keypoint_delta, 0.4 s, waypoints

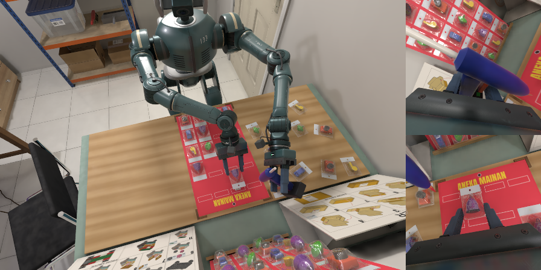R 87 760 294, 14 81 -56, -97 1 -23, 47. L 212 661 190, -11 31 -95, -29 90 32, 43. Base. Camera 1661, -4 86 51, 100 5 0

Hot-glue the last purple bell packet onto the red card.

R501531494496500499505500501 L500499500501496499498504502 B500500500
